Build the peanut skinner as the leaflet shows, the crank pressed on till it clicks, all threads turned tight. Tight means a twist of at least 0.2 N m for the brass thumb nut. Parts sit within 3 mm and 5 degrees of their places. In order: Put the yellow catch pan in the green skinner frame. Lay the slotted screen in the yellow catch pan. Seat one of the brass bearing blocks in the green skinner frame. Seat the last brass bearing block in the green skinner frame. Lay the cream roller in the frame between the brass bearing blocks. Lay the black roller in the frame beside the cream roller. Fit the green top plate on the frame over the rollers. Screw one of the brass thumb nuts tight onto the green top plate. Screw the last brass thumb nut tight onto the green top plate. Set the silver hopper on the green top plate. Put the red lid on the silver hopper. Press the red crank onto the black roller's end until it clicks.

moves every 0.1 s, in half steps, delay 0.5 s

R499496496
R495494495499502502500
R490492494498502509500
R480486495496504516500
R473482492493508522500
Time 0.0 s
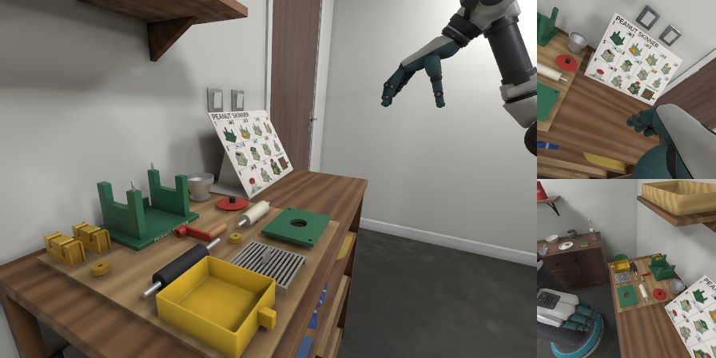C517 R582496405500600500427500569096t515488623i521606624m504606625r487607622l472604602e648510379

R467476492490510527500
R467474490489508530500
R471476491490506525500
R479482491493506520500
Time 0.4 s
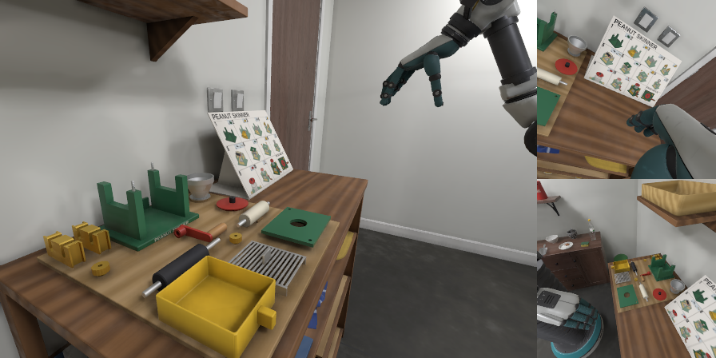C517 R580496404496600499428498569096t515488623i521606624m504606625r487607622l472604602e647510379

R488488493497504511500
hold
hold
hold
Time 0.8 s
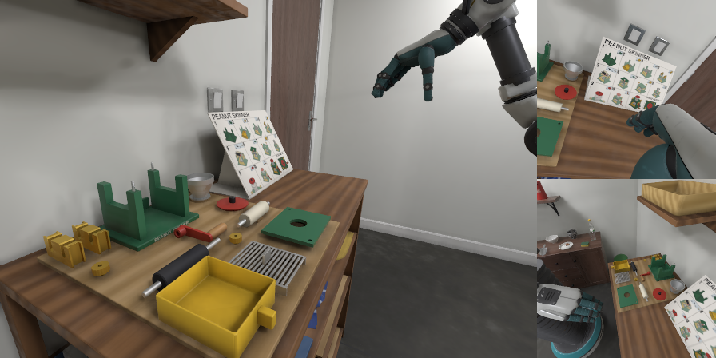C517 R573491403478597493433490574096t515488623i521606624m504606625r487607622l472604602e648510379

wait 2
R500496494
hold
R499494494
hold
R499496496
hold
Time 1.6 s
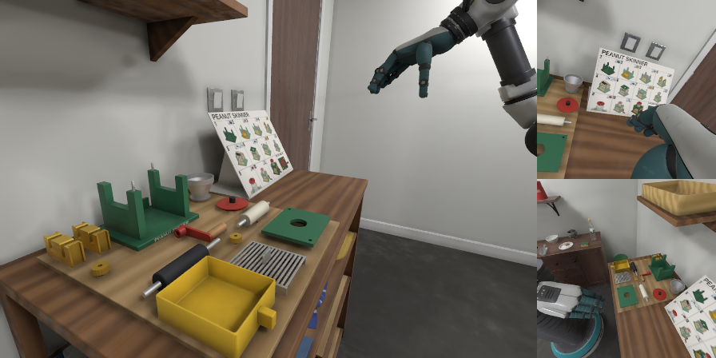C517 R571490402471595491436487576096t515488623i521606624m504606625r487607622l472604602e648510379

hold
Rr500499500
Ri501500500m501500500r500480501l501492504
Ri502500500m502500500r501448487l503463506
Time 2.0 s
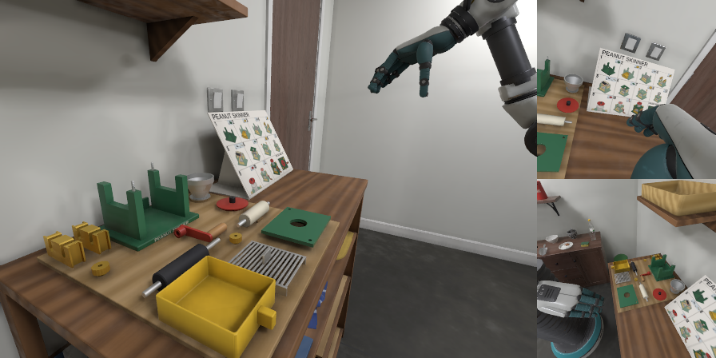C517 R571489402471595491436488576096t515488623i521606624m504606625r487607622l472604602e647510379

Ri502500500r502437457l507439486
Rr502458447l506446460
Rr502486461l505473456
Rr501499487l501496474
Rr500500498l500500491
Rr500500498
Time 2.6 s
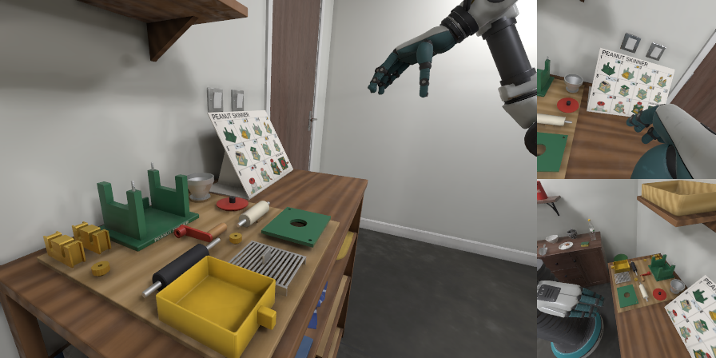C517 R571490402471595491436488576096t515488623i522605624m505606625r488582622l473592608e647510379

R499496496500500502500r500501497l500500498
R499496494499500502500r500500498l501500498
R496498493495502505500r500500498
R494498491494504508500l500500498
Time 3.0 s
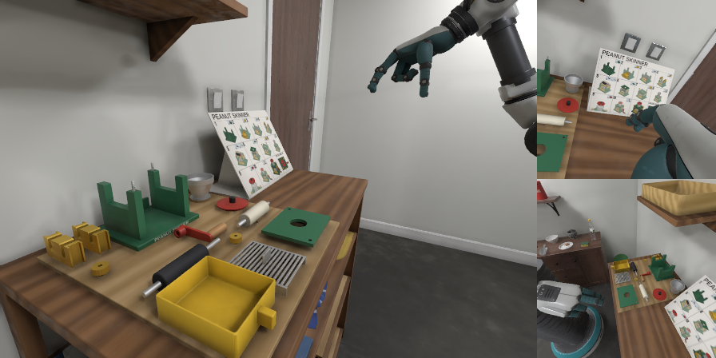C517 R571490402471595491436488576096t515488623i523606624m506606625r490540569l479538565e647510379

R491496490492504510500
R488496486489504515500
R485496483486504518500l500501499
R483494482482506519500
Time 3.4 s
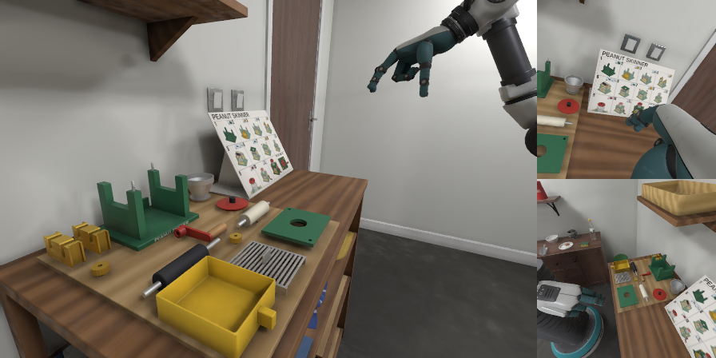C517 R570489402470595490436487576096t515488623i523606624m506606625r490540567l479538562e648510379

R483492480481506521500
R482492478477508524500
R484490475473508525500
R483486473468508529500
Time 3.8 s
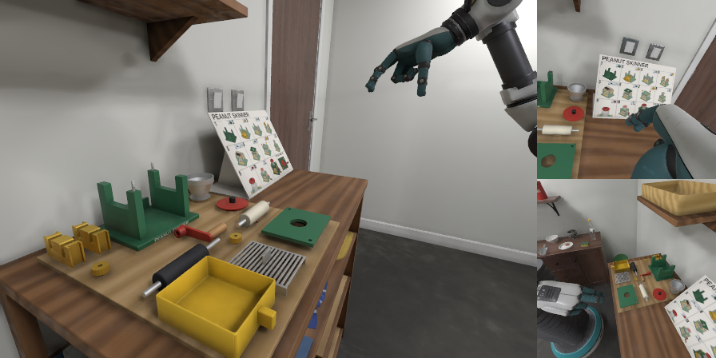C517 R568489400462591485439487578096t515488623i523606624m506606625r490540566l479538560e649511378

R483484473464510530500
R485480473459510533500
R487478472455510534500
R489476472451510535500
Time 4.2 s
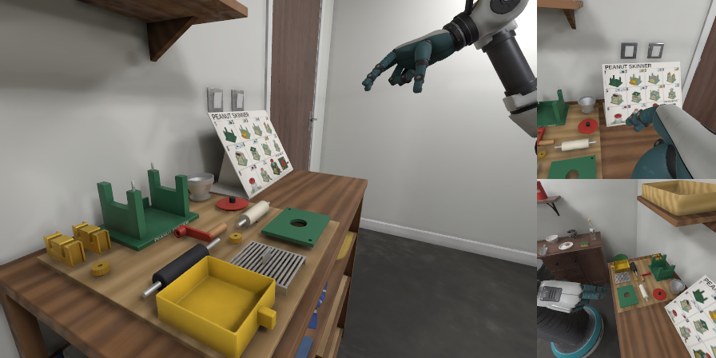C517 R564488396447581475445490583096t515488623i523606624m506606625r490540566l479539559e651513376

R491470473445510534500
R496468476441508535500
R501466481437508536500
R507464486431508538500
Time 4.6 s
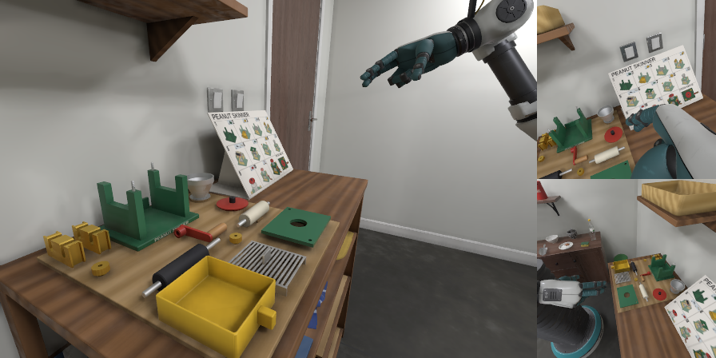C517 R560484390430559460451501587096t515488623i523606624m506606625r490540566l479539559e655516374

R510462491427508537500
R516462498422508536500
R522464505418506537500
R528466514413504538500
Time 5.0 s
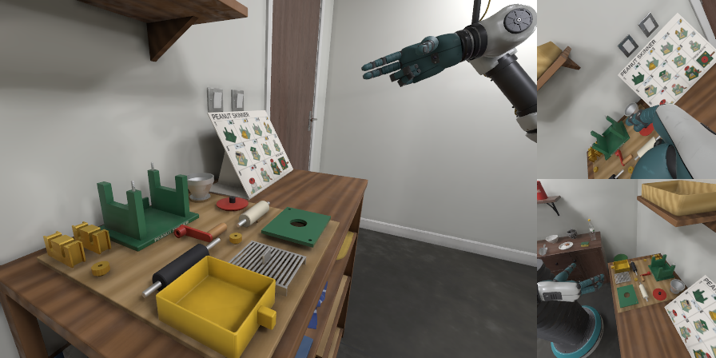C517 R558477385417522449454524585096t515488623i523606624m506606625r490540566l479539559e660519370

R532470523410502537500
R536476530406502538500
R540484537406502538500
R544492545405500540500
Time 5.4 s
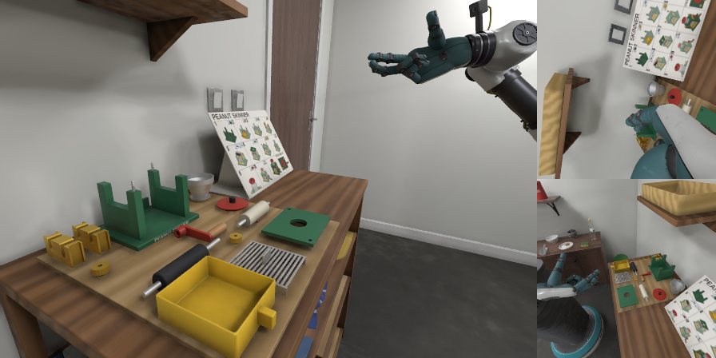C517 R561468385414474456449553568096t515488623i523606624m506606625r490540566l479539559e666522366

R548500550403500541500
R551510555401500541500
R553520557402500543500
R556530558404500545500
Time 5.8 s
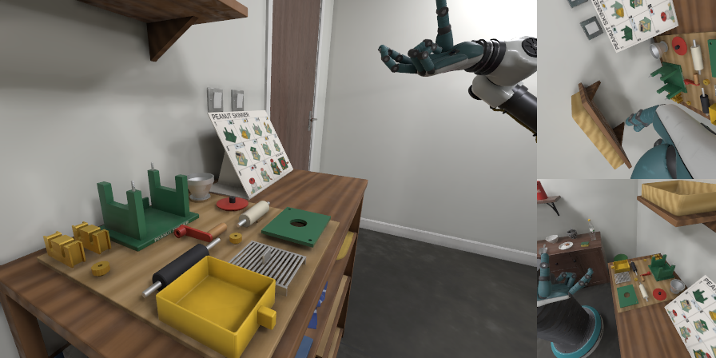C517 R568461392427433488433568529096t515488623i523606624m506606625r490540566l479539559e674524362

R558540558404500547500
R558548558405502548500
R559558555405504550500e534500473
R560564549410506551500e534496473
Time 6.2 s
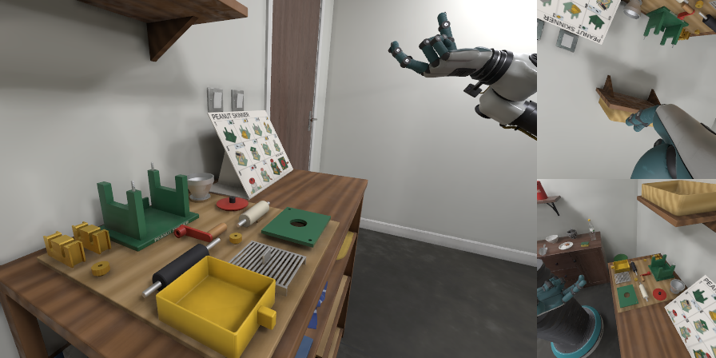C517 R578461403445423533417555490096t515488623i523606624m506606625r490540566l479539559e682526357

R559570545414508550500e534496473
R559574539416512552500
R560578533420514553500
R560580526424518552500
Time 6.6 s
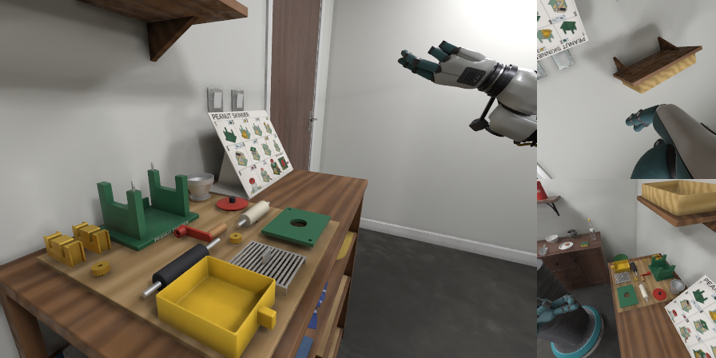C517 R592472419469453583406503466096t515488623i523606624m506606625r490540566l479539559e689526351

R559580522430520550500
R560582516432524550500
R558582510435526547500
R557580506441528546500
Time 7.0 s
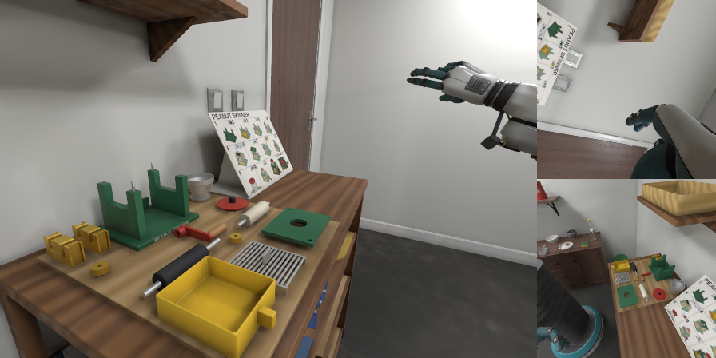C517 R606489429483502598413453486096t515488623i523606624m506606625r490540566l479539559e696526346

R556576501447530542500
R557572496450532541500
R554568493456532538500
R553564491461534534500
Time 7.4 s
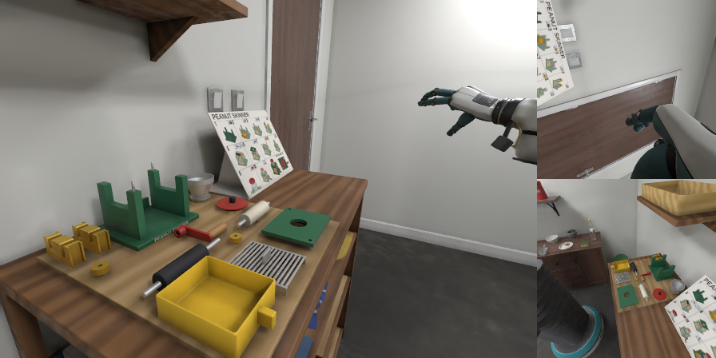C517 R619508433488544589436428527096t515488623i523606624m506606625r490540566l479539559e703524341

R551560489464534530500
R546554486467532527500
R544548485471530524500
R541544484474528521500
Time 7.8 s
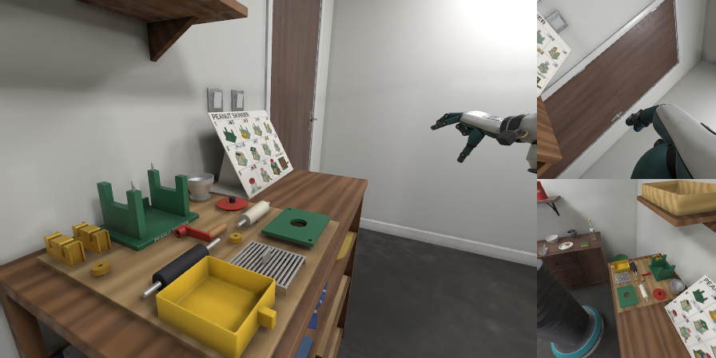C517 R631525432486570570468430564096t515488623i523606624m506606625r490540566l479539559e708522337

R537538484478526518500
R532534486481524515500
R528528487484522512500
R524524488488518509500
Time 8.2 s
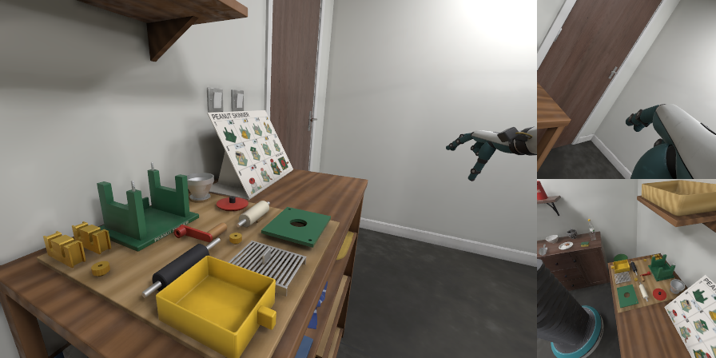C517 R641538430483582554498445583096t515488623i523606624m506606625r490540566l479539559e712520334

R518518489489516507500
R513512493493512506500
R509508494495508503500
hold
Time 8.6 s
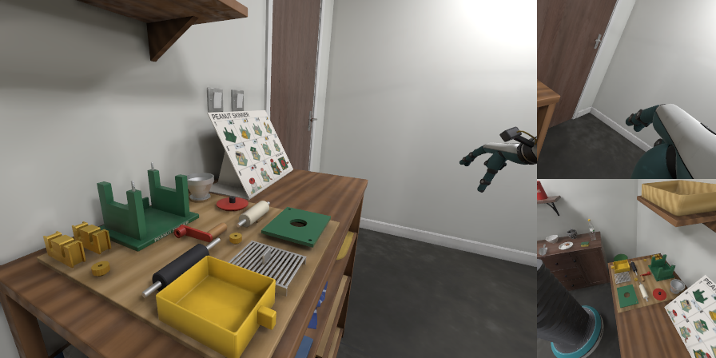C517 R649546426481587545520459589096t515488623i523606624m506606625r490540566l479539559e715518332

R500500498498502500500
hold
hold
hold
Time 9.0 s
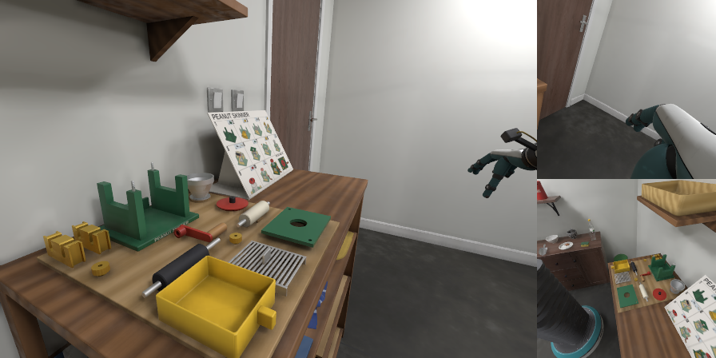C517 R653550424480589541531466589096t515488623i523606624m506606625r490540566l479539559e716518331

hold
R496498501
R495498503
hold
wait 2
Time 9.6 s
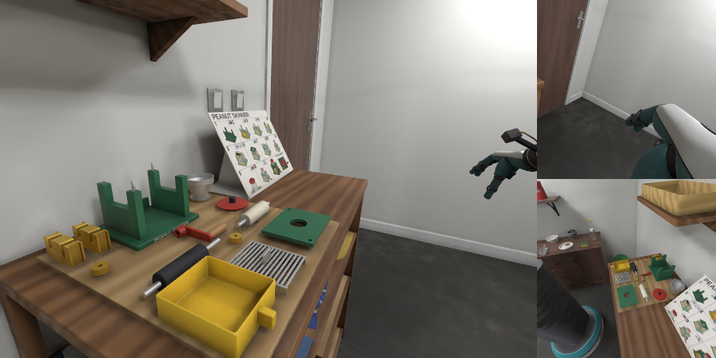C517 R654551424481590540533467589096t515488623i523606624m506606625r490540566l479539559e717518331

B500500502
B500500506
B500499513
B500498521
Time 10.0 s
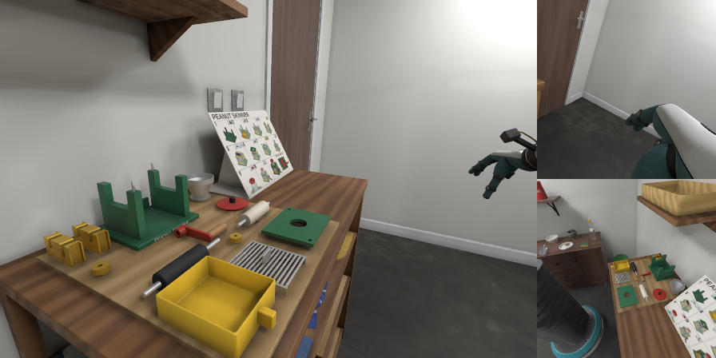C517 R653551424481590540532467589096t515488623i523606624m506606625r490540566l479539559e716518331

R496498501 B500497528
B500497535
B500497542
B500497548
B500496554
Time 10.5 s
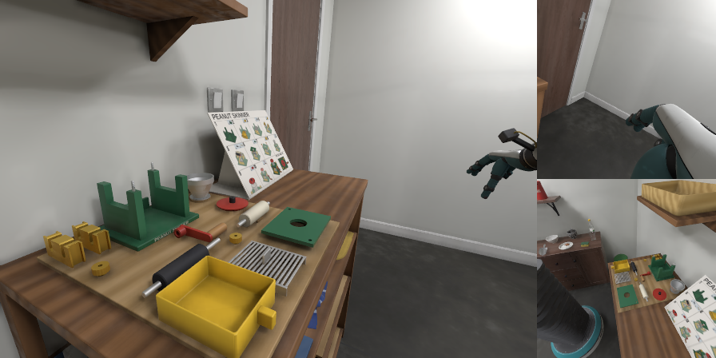C517 R651551424480590540531467589096t515488623i523606624m506606625r490540566l479539559e715518333

B500495560
B500495565
B501495569
B501494574
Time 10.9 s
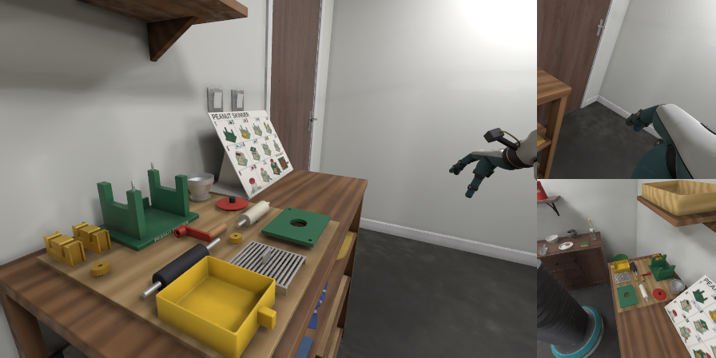C517 R639551426476590537522467592096t515488623i523606624m506606625r490540566l479539559e712518341

B500494577
B500494580
B500494583
B501493584
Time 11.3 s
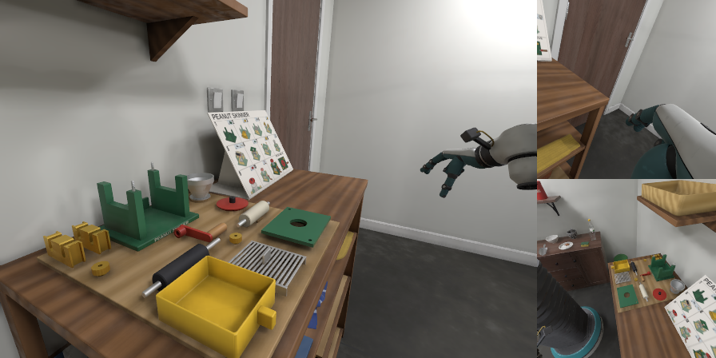C517 R617551425470590533506467594096t515488623i523606624m506606625r490540566l479539559e703518354

B501493585
B500493586
B500494587
B500494587
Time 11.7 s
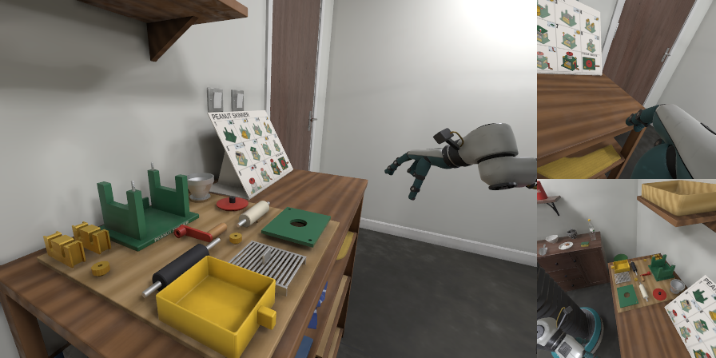C517 R589551418463590525484467593096t515488623i523606624m506606625r490540566l479539559e689518368

B501494585
B500493583
B500493581
B500494577
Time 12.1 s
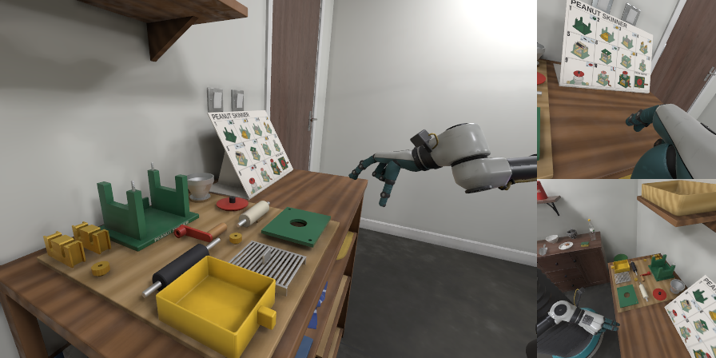C517 R560551404458590515462467586096t515488623i523606624m506606625r490540566l479539559e670518380

B501495574
B501495569
B500495565
B500495560
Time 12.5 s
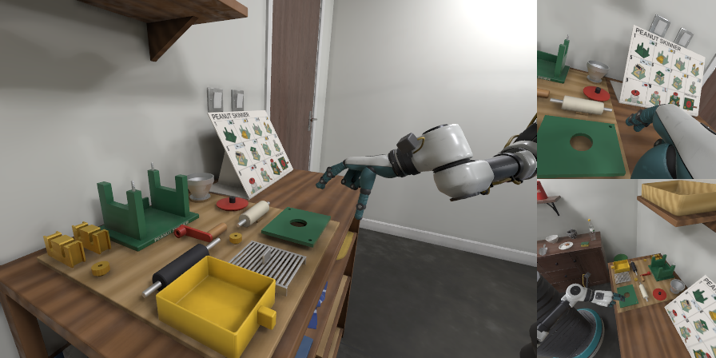C517 R537551382456590504441467574096t515488623i523606624m506606625r490540566l479539559e649518387

B500496554
B500496547
B500497542
B500497536
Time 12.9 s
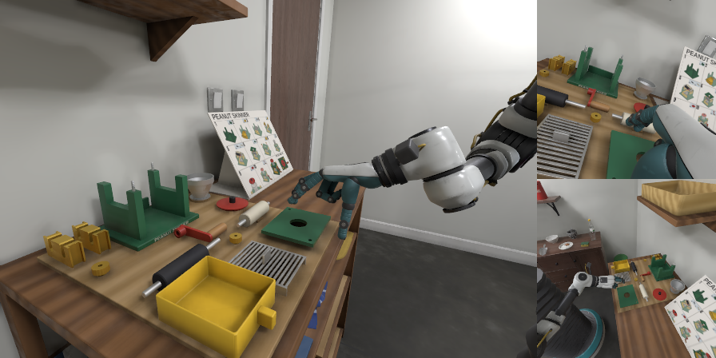C517 R521551359456590495426467559096t515488623i523606624m506606625r490540566l479539559e629518388

B500498529
B500498521
B500499514
hold
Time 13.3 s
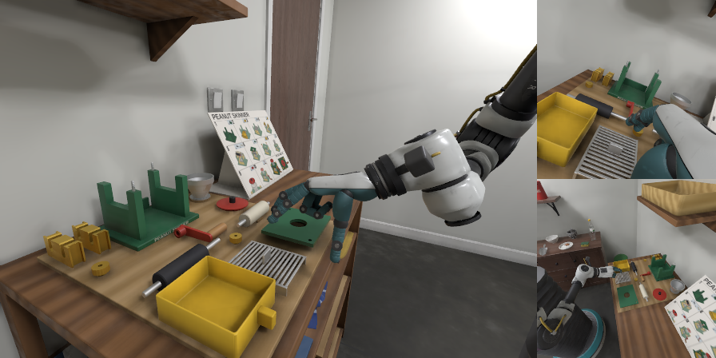C517 R513551342457590488418467548096t515488623i523606624m506606625r490540566l479539559e615518387

hold
hold
hold
hold
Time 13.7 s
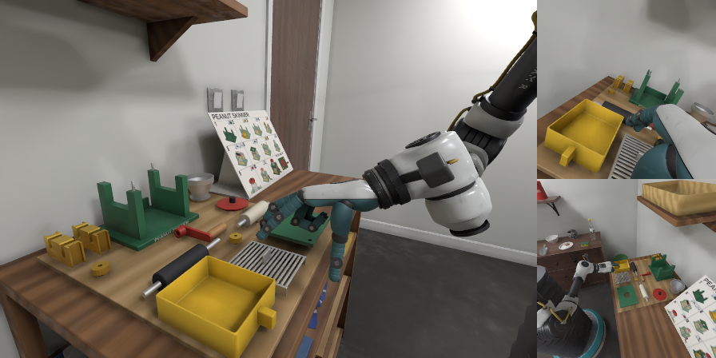C517 R509551329459590484414467539096t515488623i523606624m506606625r490540566l479539559e607518385

R496498493503502497500t500508501i500489501m500492500
R492496484507504494500t500512501i500485501m500488500
R487494472510506489500t500513501i501487500m500488500
R483492463513508486500t500512500i501489500m500488500
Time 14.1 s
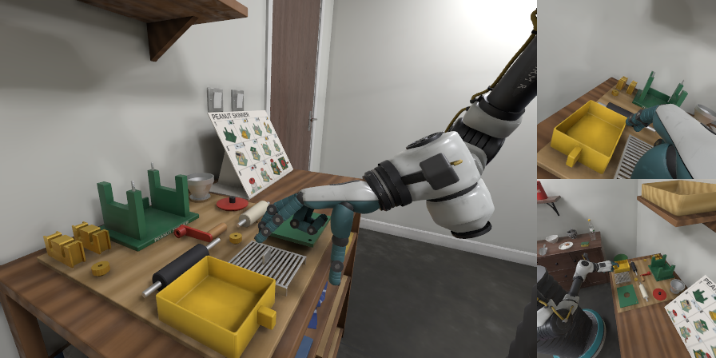C517 R509551328459590483413467538096t515488623i523606624m506606625r490540566l479539559e606518385

R476490452518510483500t500513500i500488500m500488500
R472490445521512478500t500513500i500487500m500488500
R472490447521510478500t500511500i500495500m500488500
R477492456518510483500t500504500i500496500m501495500
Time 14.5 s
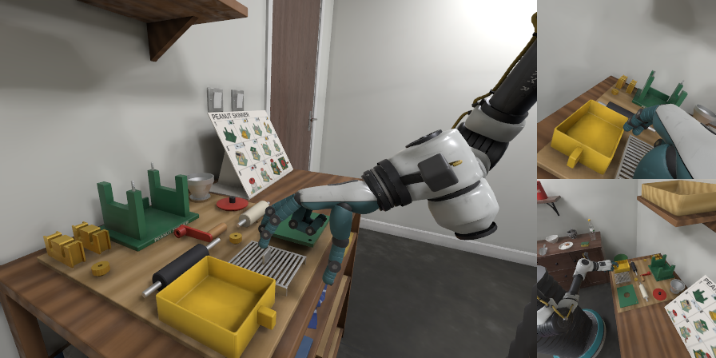C517 R508550327461591486413469539083t515497624i523593625m506597625r490540566l479539559e606520381

R484494469514508488500t500503500m501496500
R491494480508504492500
Rt501511498i499494499m500493498r500500498l500500498
Rt500503500i500498500m500498500r499500500l501500500
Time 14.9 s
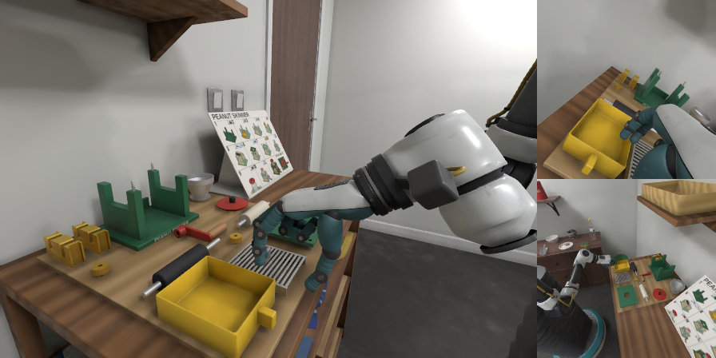C517 R504549318473596500413475542053t515512624i524578625m506582625r490540566l479539559e601529360

Rt500499500i500501500m500501500r500500501l500500501
hold
R501496498
R501496498500502500500
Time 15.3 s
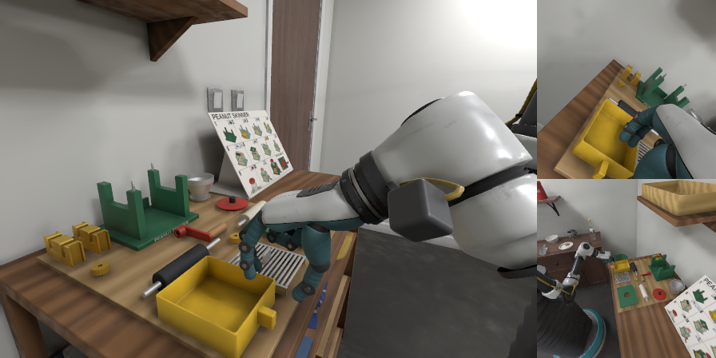C517 R501549313481598510412479543045t515517624i524576625m507577625r490540566l479539559e594531343

R501500498
R498512500
R496524501
R493538504
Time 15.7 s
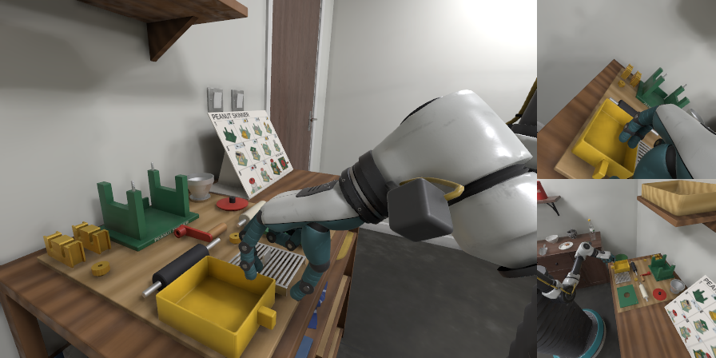C517 R501549313481598510412479543043t515518624i523576625m507576625r490540566l478539560e594531343

R493546504
R493544504
R495536503
R496522501
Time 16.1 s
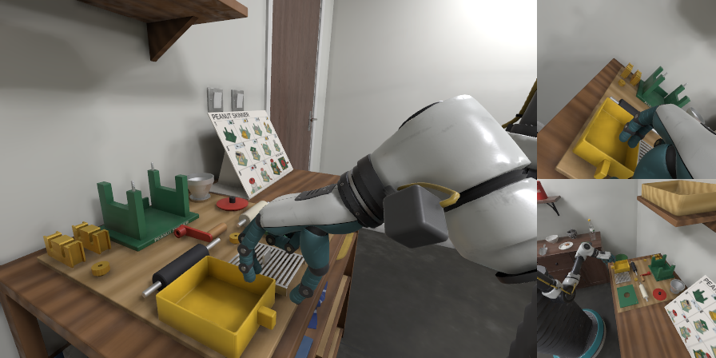C517 R500550313481598510413479544044t515518624i523576625m507577625r490540566l478539560e594531343

R498512500
hold
hold
hold
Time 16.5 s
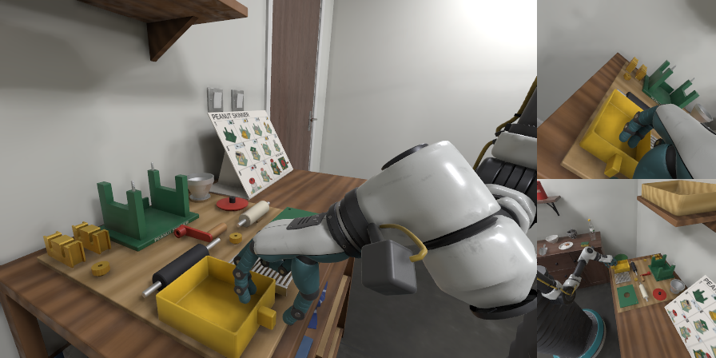C517 R499559314481598510413479544044t515518624i523576625m507577625r490540566l478539560e594531344

hold
hold
R502496500
hold
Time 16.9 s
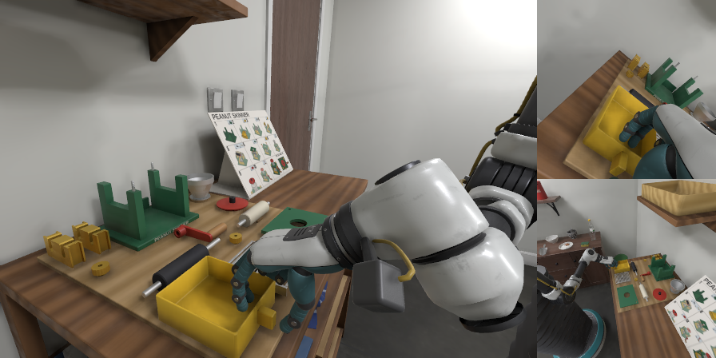C517 R498562314481598510413479544044t515518624i523576625m507577625r490540566l478539560e594531345

hold
hold
Rt500505500i500495500m500495500
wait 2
Rt500503500i500496500m500495500
Rt500503500i500496500m500495500
Rt500503500i500496500m500495500
Rt500503500i500496500m500495500
Rt500504500i500496500m500495500
